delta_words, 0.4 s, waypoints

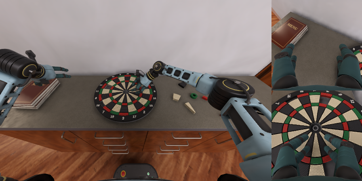R -3 458 447, -65 76 2, 3 0 100, 40, tips 19 -29 131, 19 27 132, -19 28 132, -19 -28 131. L -434 303 376, -35 71 61, 87 0 50, 112, tips 19 66 131, 19 -66 131, -19 -66 131, -19 66 131. Base. Head 0 47. Camera 520, 0 73 68, 100 0 0

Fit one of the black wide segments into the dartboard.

R right 151 up 19 away 39 tipaway 1 cw 21 tipleft 3 open 36t500483500i500519500m500518499r500481500 L right 1 up 1 tipaway 0
